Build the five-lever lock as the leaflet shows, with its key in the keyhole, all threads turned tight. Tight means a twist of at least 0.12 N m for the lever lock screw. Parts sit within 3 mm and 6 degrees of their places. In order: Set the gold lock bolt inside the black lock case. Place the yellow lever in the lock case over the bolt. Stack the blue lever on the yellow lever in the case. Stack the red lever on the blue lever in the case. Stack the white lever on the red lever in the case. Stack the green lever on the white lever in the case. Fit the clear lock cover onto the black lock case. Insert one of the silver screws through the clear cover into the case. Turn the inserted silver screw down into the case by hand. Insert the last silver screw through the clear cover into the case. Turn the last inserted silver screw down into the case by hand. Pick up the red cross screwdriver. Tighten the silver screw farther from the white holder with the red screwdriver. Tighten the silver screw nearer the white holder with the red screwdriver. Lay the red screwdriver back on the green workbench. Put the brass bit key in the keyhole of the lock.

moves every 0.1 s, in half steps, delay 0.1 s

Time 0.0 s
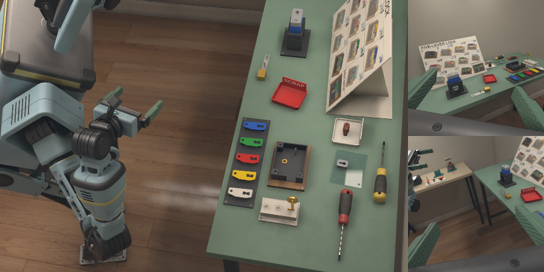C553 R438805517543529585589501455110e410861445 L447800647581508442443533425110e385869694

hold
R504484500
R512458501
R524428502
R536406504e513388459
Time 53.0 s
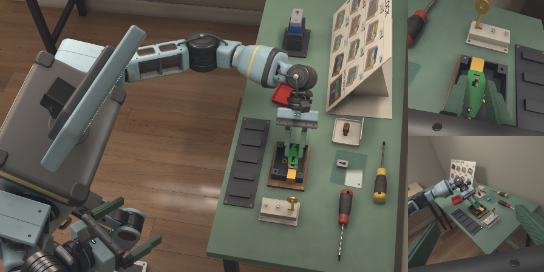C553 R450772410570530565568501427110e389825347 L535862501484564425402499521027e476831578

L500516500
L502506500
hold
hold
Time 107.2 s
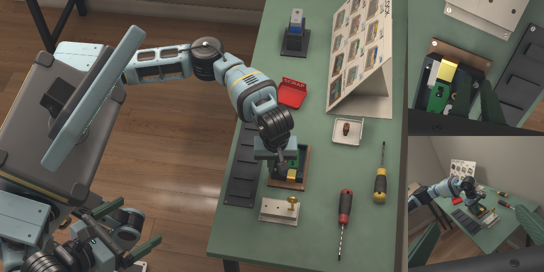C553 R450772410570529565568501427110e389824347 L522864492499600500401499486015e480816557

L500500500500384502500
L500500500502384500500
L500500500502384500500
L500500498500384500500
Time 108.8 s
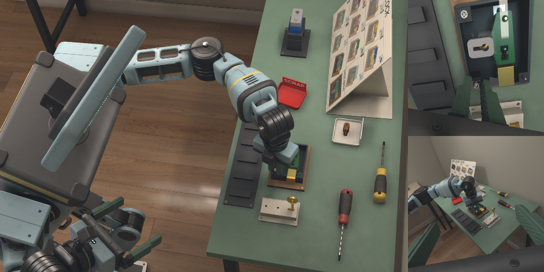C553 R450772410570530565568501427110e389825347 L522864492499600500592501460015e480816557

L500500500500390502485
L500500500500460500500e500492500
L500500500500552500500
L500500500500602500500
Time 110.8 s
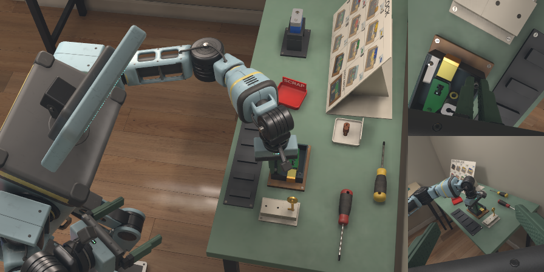C553 R450772410570530565568501427110e389825347 L522864492499600500400499510008e481817557

L500502502500616500500
L500502502500616500500
L500502502500616500500
L500502502500616500500
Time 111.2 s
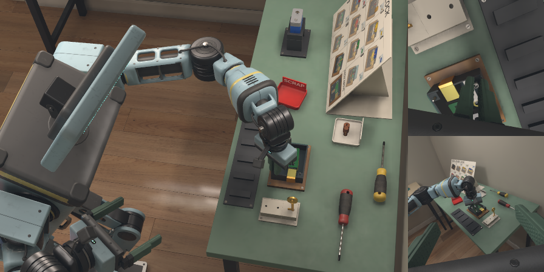C553 R450772410570529565568501427110e389824347 L522864492499600500442499581008e480816557

L500502502500616500500
L500502500500616500500
L500502500500616500500
L500502500500616500500
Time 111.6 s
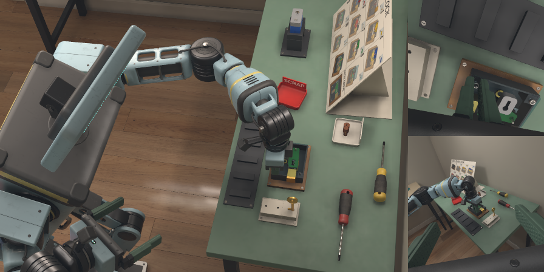C553 R450772410570529565568501427110e389824347 L522864492498600500533500594008e480817557

L500502500500564500510
L500502500500474500507
L500502500500410500500
L500500500500386500500e498494504
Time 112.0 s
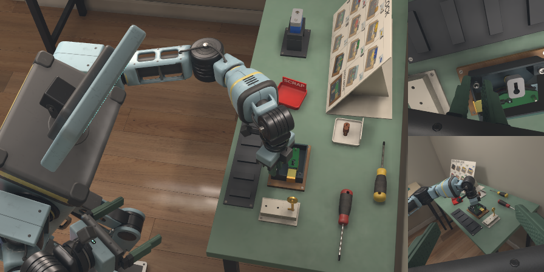C553 R450772410570529565568501427110e389824347 L522865492499600500558501581015e481817557

L500502502500382500500
L500500500500384500500
L498500500500386502500
L498500498500384502500
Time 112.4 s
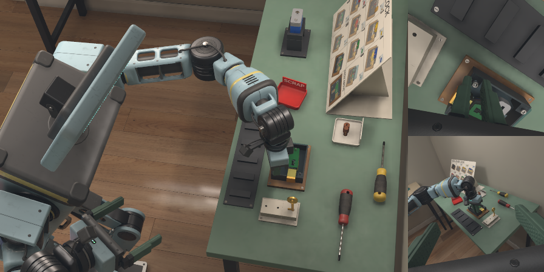C553 R450772410570530565568501427110e389824347 L522865493499600500478500598015e480816557

L500500500500384500500
L500500500500384500500
L500500500500384500500
L502500500500384500500
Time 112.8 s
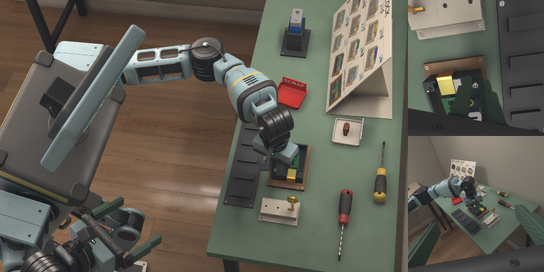C553 R450772410570530565568501427110e389824347 L522865492499600500407499538015e480817557

L502500500500386500500e500494500
L500500500500386500500
L500500500502384502500
L500502500500384502500
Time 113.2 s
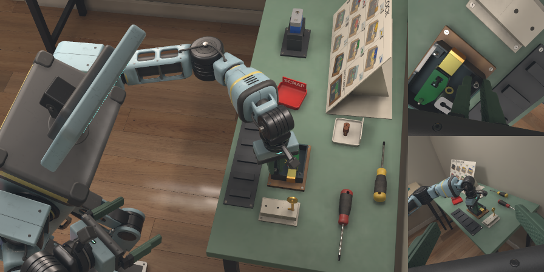C553 R450772410570529565568501427110e389824347 L522864492499600500406499465015e480816557

L500502500500384500500
L498502502502384500500
L498502502502384500500
L500500500500416500500
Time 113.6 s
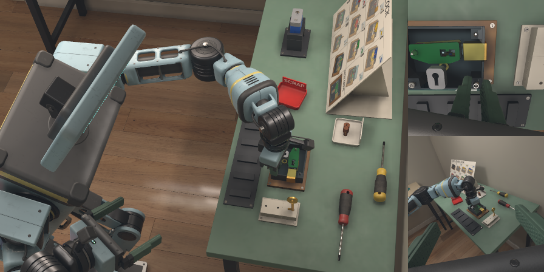C553 R450772410570529565568501427110e389824347 L522865492499600500465500406015e480816557

L500500500500460500500
hold
hold
L500500500500494500500
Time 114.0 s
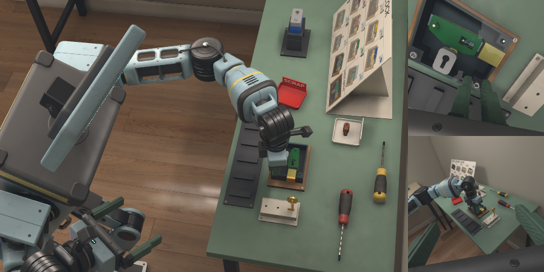C553 R450772410570530565568501427110e389824347 L522865492499600500503500400015e480817557

L500500500500454500500
L500500500500410500500
L500500500500388500500e502494498
L500500500500384500500
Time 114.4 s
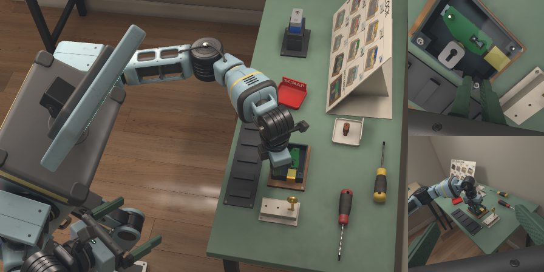C553 R450772410570529565568501427110e389824347 L522865492499600500545501411015e480816557

L500500500500384500500
L500500500500384502500
L500502500500386502500
L500500500500386500485
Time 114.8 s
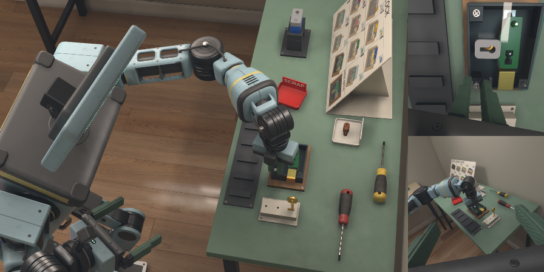C553 R450772410570529565568501427110e389824347 L522864492498600500597502476015e480816557

L500502500502444500500
L500502500500534500500
L500502500500594500500
L500502500500614500500
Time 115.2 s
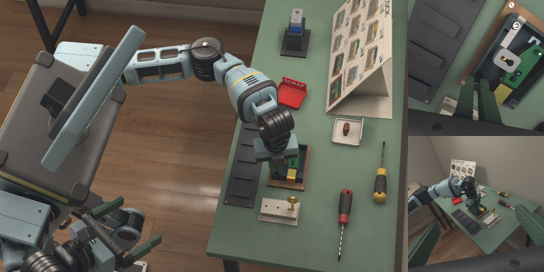C553 R450772410570529565568501427110e389825347 L522865492499600500599501490008e480816557

L500502500500616500500
L500502500500616500500
L500502500500616500500e500496500
L498502500500616500500
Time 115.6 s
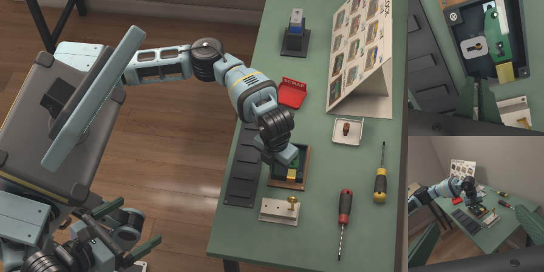C553 R450772410570529565568501427110e389825347 L522865492499600500566501425008e481817557

L498502500500616500500
L498502500500618502500
L498502500500618502500
L498502500500616500500
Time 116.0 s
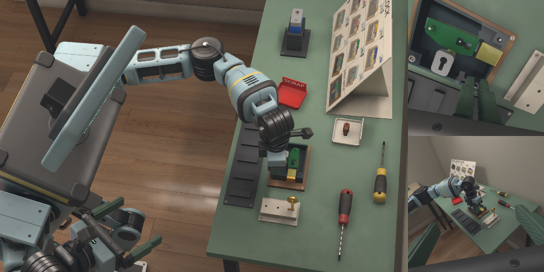C553 R450772410570530565568501427110e389825347 L522865492499600500487500401008e481816557

L498502500500616500500
L498502500500616502500
L498502502500616502500
L500502502500616500500
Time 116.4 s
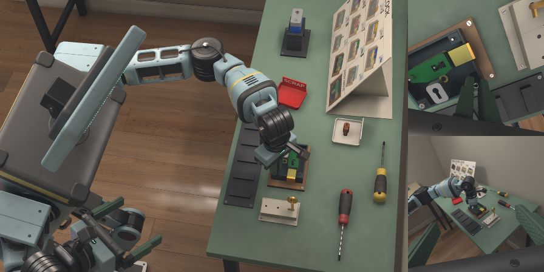C553 R450772410570530565568501427110e389825347 L522865492499600500411499454008e481817557

L500502502500616500500
L500502502500616502500
L500502500500616502500
L500502500500616500500
